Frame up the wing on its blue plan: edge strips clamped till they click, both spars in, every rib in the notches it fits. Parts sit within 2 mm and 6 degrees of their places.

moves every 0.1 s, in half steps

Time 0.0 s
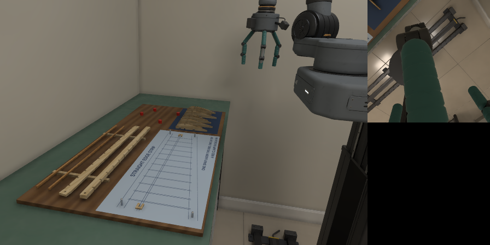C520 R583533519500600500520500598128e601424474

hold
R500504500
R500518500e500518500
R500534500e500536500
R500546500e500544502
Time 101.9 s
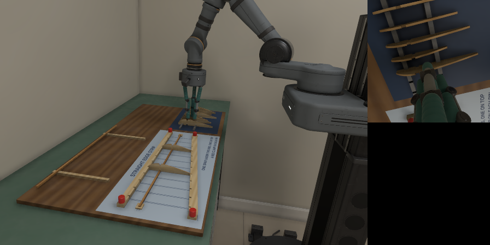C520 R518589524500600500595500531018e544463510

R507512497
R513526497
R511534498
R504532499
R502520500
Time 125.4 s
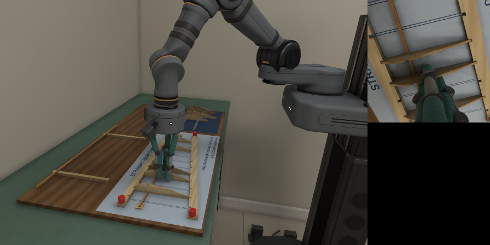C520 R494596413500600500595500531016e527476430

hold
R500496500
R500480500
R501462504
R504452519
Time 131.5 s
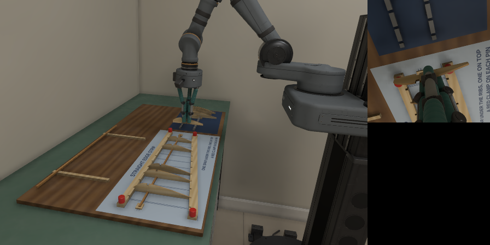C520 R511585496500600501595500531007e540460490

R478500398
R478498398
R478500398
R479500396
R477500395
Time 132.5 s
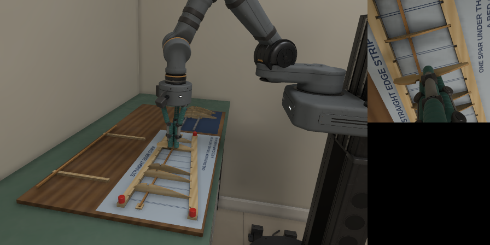C520 R499588443500600501595499531007e531465452

R495530483
R498518498
hold
hold
R500500500
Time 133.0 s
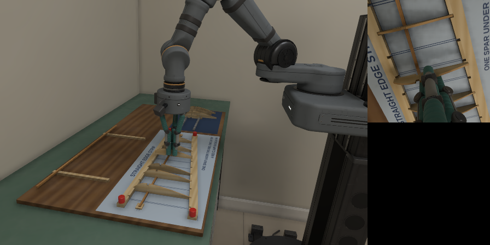C520 R499592441500600500595500531007e528468450

hold
R502504500
R502506498
R502508498
R500508500
R498506502
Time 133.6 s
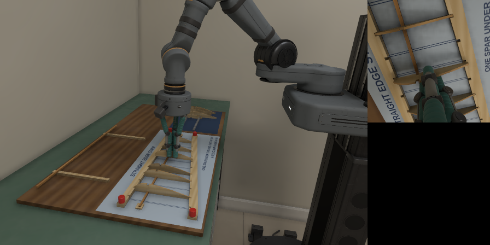C520 R499594440500600500595500531007e527469449

R496504501
R498504502
R500506500
R502510500
R502510500
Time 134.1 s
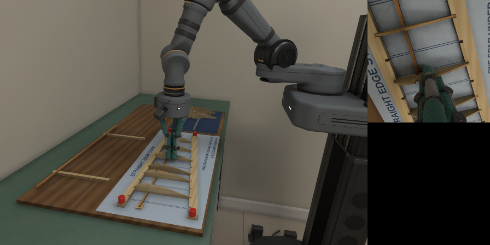C520 R499595441500600500595500531007e526470449

hold
R500502500
hold
hold
R500500500500500500511
hold
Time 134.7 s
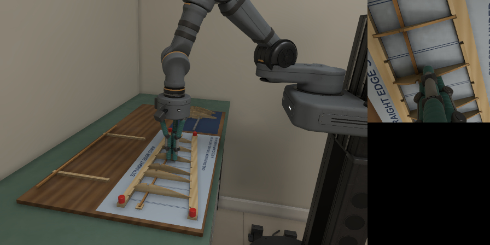C520 R499596441500600500595500531009e526470449

hold
hold
R500490500
R500472500
R502458509
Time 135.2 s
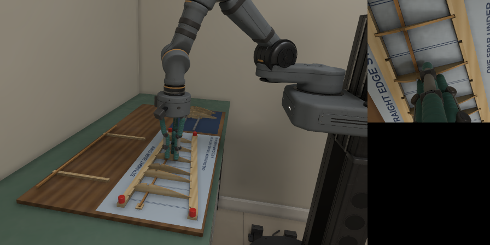C520 R499593441500600500595500531018e528468449

R507450528
R513460556
R519482586
R522496602
R523500607
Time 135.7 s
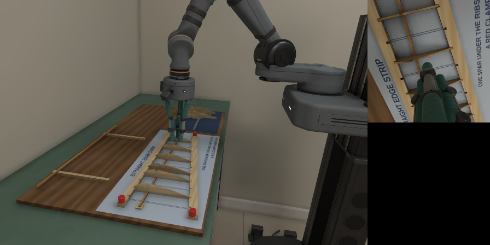C520 R503585458500600500595500531018e534461463

R523502607
R523500607
R523500605
R523500607
R523500609
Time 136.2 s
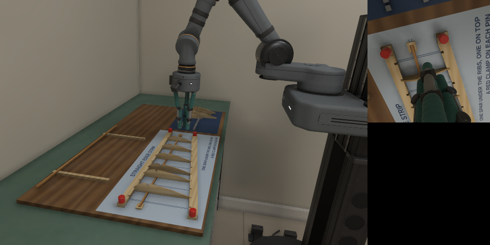C520 R509585487500600500595500531018e538460483

R523500607
R523500607
R523500607
R523500607
R523500607
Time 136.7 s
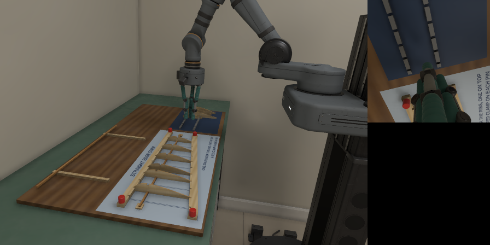C520 R516585515500600499595500531018e544461504

R523500607
R523500605
R522500602
R522502594
R516508573502500500500
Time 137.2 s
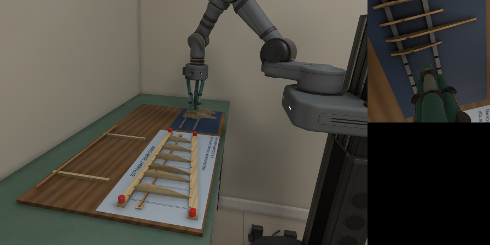C520 R522586543500600499595500531018e551465522

R508518540
R503518517
hold
R500502500
hold
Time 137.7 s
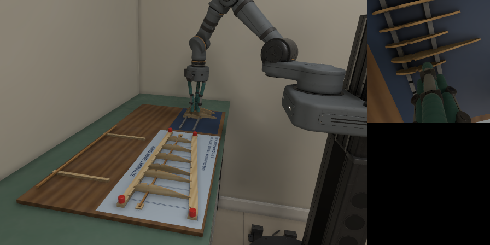C520 R524589549500600500595500531018e551467526

hold
R489512502
R481524502
R485532503
R494532501
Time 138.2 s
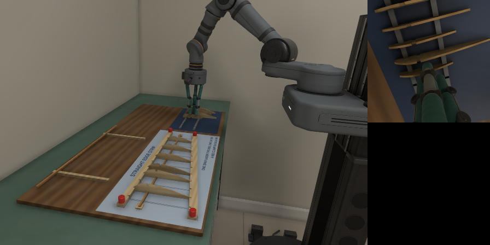C520 R521593549500600500595500531018e547471527

R498520500
hold
R500500500
R500500498500500500488
hold
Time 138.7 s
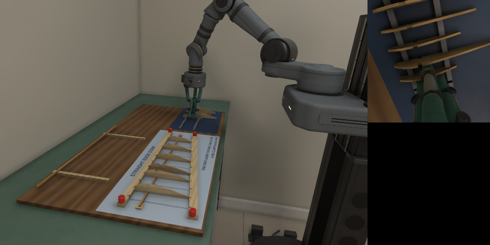C520 R521596549500600500595500531017e546473528

R500500500
hold
hold
hold
R500498500
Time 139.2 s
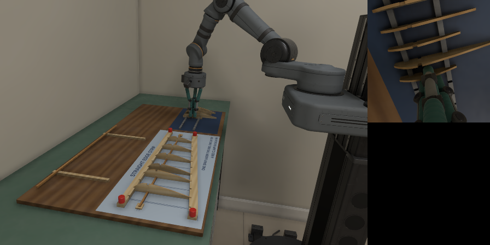C520 R521596549500600500595500531008e546473528

R500488500
R501476496
R497456483
R491444463
R483460431e506466452
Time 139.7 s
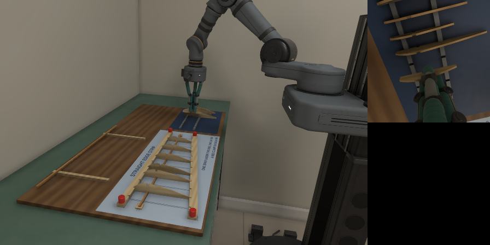C520 R520587546500600500595500531008e549467523

R479484404e489476443
R475498391
R474502388
R476502389
R476500389
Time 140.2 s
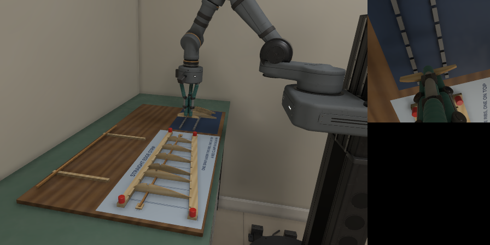C520 R513585517500600501595500531008e543462505

R475500391
R475502391
R478512399
R482524417
R490532451
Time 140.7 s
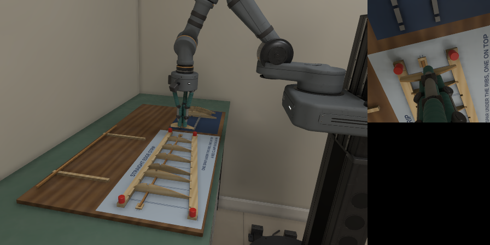C520 R507588490500600501595500531008e535462486

R496532481
R499520496
R500506500
hold
hold
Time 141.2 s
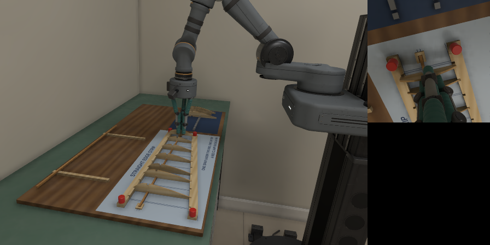C520 R506592487500600500595500531008e532465484

hold
R502502500
R502506500
R502508500
R500508500
R498506500
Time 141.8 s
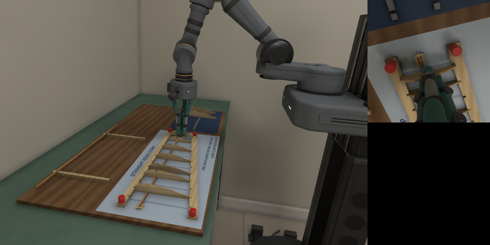C520 R507593487500600500595500531008e531466485

R496504501
R498504502
R500506500
R500510500
R500510500
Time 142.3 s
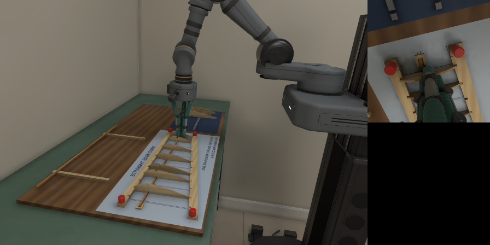C520 R506595487500600500595500531008e530467485

R500506500
hold
hold
R502502500500500500511
hold
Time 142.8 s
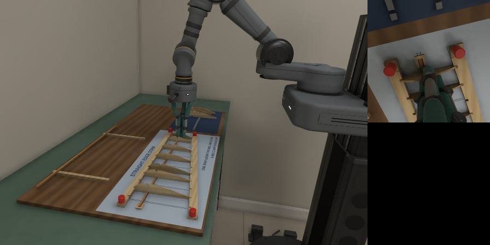C520 R507596487500600500595500531009e530467485

hold
hold
hold
hold
R498492500
R498476500
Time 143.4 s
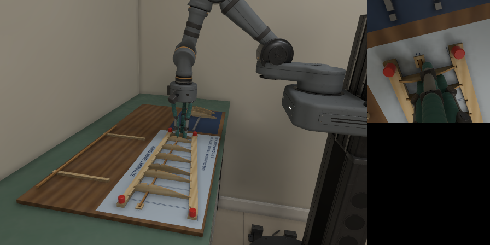C520 R506595488500600500595500531019e530467485

R502460509
R507450524
R515458548
R519478575
R523494595
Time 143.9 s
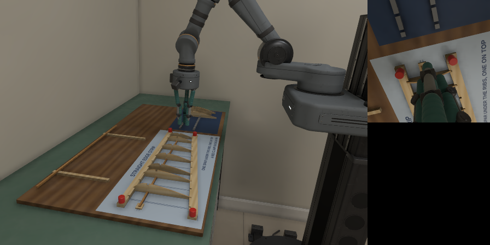C520 R509585497500600500595500531019e539461491

R524500601
R526500601
R527500599
R527500599
R527500599
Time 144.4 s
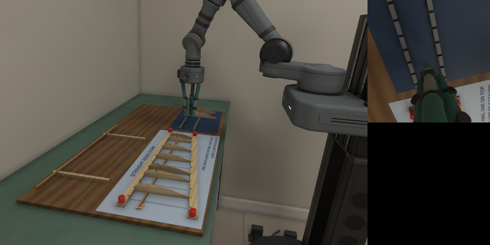C520 R516585525500600500595500531019e545462510

R527500599
R526500601
R525502595
R523504586
R515508564
